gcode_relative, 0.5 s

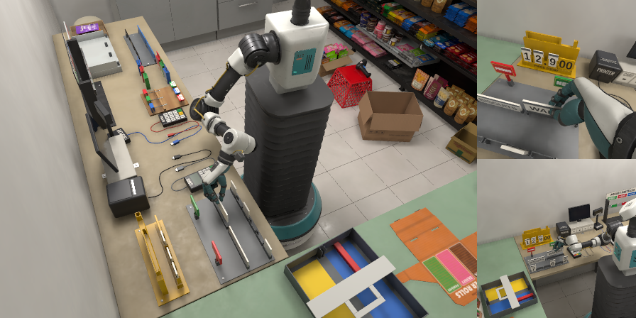R 390 -443 89, 48 2 -88, 4 -100 0, 0, tips 15 38 124, 25 52 126, 6 54 125, -10 41 58, -21 40 52. Base. Camera 1100 -596 1139, -63 20 -75, 31 95 0

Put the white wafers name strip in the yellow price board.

G91 G1 X43.4 Y-37.8 Z75.8 A-0.6 B5.7 C0.3 S0.0
M100 (ring) -0.8 1.4 -1.2
M100 (little) -0.5 1.0 -1.2
